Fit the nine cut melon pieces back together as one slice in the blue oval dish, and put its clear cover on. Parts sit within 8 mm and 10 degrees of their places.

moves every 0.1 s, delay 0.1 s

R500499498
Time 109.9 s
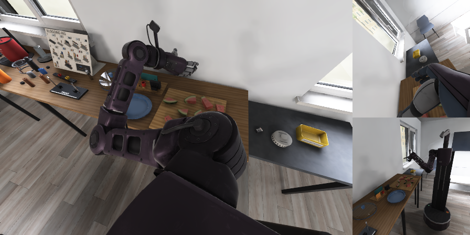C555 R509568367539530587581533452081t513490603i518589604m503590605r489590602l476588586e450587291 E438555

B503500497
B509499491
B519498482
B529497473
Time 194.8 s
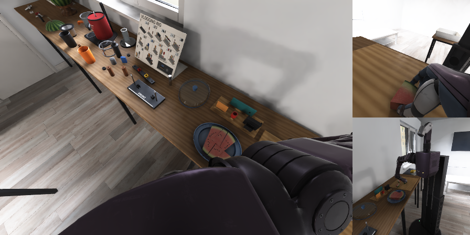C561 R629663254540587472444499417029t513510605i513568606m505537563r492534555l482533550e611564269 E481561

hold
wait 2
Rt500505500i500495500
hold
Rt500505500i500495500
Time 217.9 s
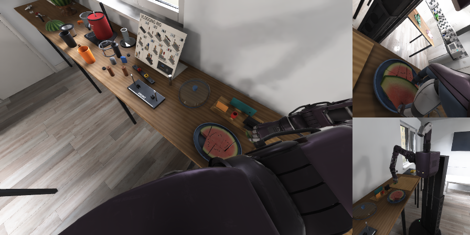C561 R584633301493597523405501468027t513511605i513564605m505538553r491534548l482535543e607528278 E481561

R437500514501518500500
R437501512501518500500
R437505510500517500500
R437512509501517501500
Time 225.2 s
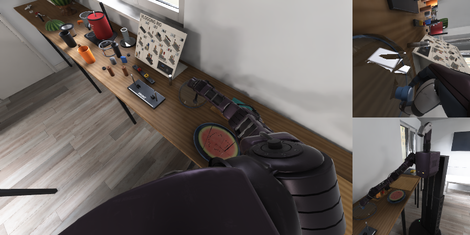C561 R530657393541578547424500565018t513517604i513559605m505536562r492534555l483532550e561602303 E481561

Rt501519495i502483495m500500497l500500498
Rt501519495i502482494r500500497
Rt502520494i503481493m500500497l501500498e494508494
Ri503481494r500500498l501500498e488514490
Rm500500497r500500498e484516489
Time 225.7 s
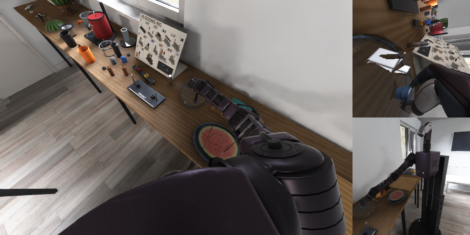C561 R530657393541578547424500565014t513520604i513557605m505536559r492534553l483532548e561603302 E481561

R499499499500500500500r500500498l500500498e483514490
Re481513490
Rm500500498r500500498l500500498e480512491
Re479511492
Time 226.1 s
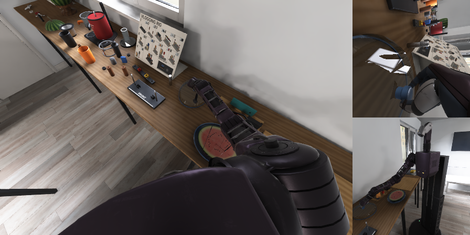C561 R530657393540579547424500565014t513520604i513557605m505536556r492534550l483533545e554609298 E481561

R499497498
R499493498t501519495m500501499r500501498l500501499
R500479499500499500500e503500499
R500464498500497500500
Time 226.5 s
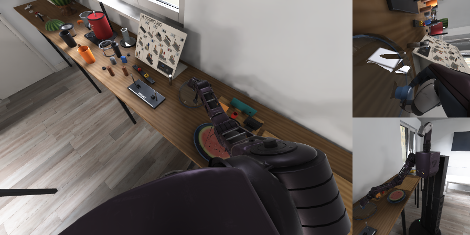C561 R530656393540579547424501565014t514520604i513557605m505537554r492534549l482533544e549612295 E481561

R503453489501491500500
R507451476501484500500m500501499r499501499l500501500
R512461460500479500500
R515473448500478500500
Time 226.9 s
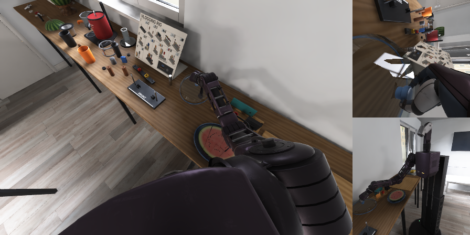C561 R532639389534578552417500556015t513520605i513557605m505537553r492535547l482534543e559611292 E481561

R517487442500478500500e557488461
R516495440499478500500e554483458
R517499439499478500500e553476457
R517500439499478500500e550470458
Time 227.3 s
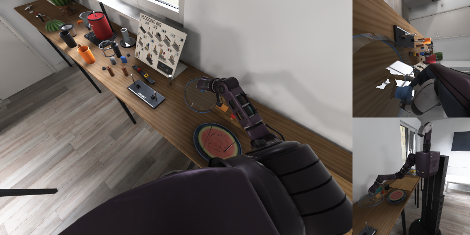C561 R538632367517578560404500527015t513520605i513557605m505538553r491535547l482534543e581606278 E481561

R517500440500478500500e544466458
R517500441500478500500e535466459
R517499441499478500500e527469458
R516499442499478500500
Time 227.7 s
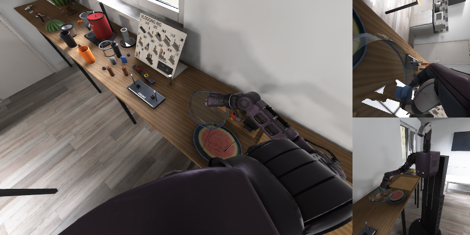C561 R544632343498578562400501496015t513520605i513557605m505538553r491535547l482534543e599594261 E481561

R516501441500478501500
R516503442500479501500t500520494r500501500l500501499
R516510444499479500500
R515518448499479500500
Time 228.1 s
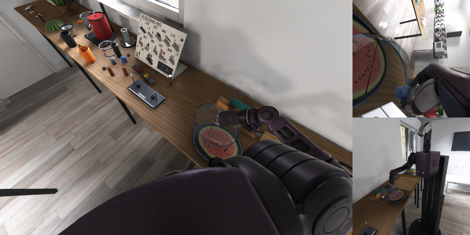C561 R551633319479578559406500466015t513520605i513557605m505538553r491535547l482535543e604586243 E481561

R511525462499482500500
R506528479500486500500
R502521492500492499500
R500509498499497499500
